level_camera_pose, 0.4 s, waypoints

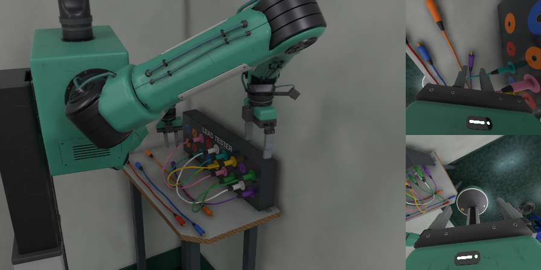R 149 518 1050, 0 100 0, 31 0 -95, 110. L -136 828 1678, 9 100 1, 99 -9 5, 30. Base. Camera 1738, 0 42 91, 100 0 0
R537629512500600500531500405110 L466707670509600501599491505030 B500500500

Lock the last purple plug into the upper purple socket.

R538629512500600500531500405110 L467718669508600501599492514030
